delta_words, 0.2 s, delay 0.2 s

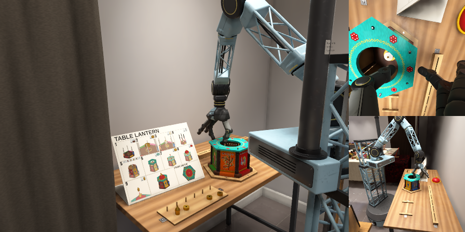R 238 410 1298, 0 100 0, -65 0 76, 57, tips 0 -41 176, 30 122 159, 0 39 178, -30 121 160. Base. Camera 1377, 0 21 98, 100 2 0

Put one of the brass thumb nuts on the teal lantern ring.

R left 2 up 43 near 13 ccw 1 close 12t500507500i500502498m500492500r500503498 B500500500
